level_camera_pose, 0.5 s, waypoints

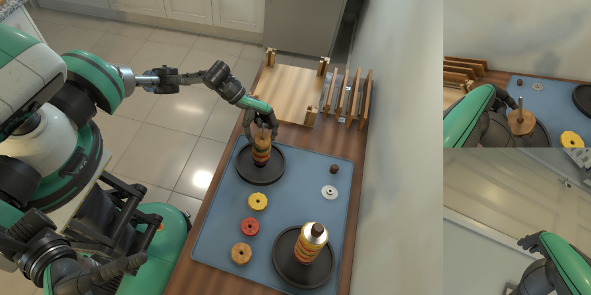R -127 395 49, 98 -17 -1, 1 11 -99, 96, tips 15 -12 123, 21 106 124, 4 106 125, -13 107 122, -28 104 102. L 77 712 531, 9 82 -56, -98 0 -17, 29, tips 15 -16 124, 15 -76 125, 6 -45 65, -10 -42 58, -21 -41 52. Base. Camera 855, -5 82 58, 100 6 0
R468599262598483499501511401096t500500500i500500500m500500500r500500500l500500500 L519678383509582444402500483029t500500500i500500500m500500500r500500500l500500500 B500500500

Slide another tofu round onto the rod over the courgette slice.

R468599262599483499501511401096 L519679384510582444402500482015t500498500i500502500
